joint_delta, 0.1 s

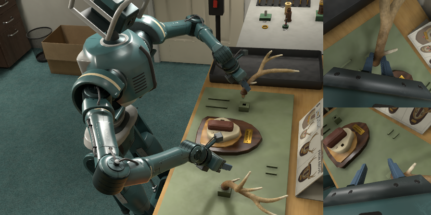R joints 80 62 -107 120 -116 27 10, 431 -134 107, 37 58 -73, 84 -54 -1, 60. L joints 57 63 -69 123 -137 89 97, 454 311 135, 42 25 -87, 62 -78 8, 21. Torso joints 427. Base. Camera 629 -1127 1118, -30 75 -60, 95 30 -10

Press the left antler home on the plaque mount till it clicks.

L515525511537533458401479 B500500500
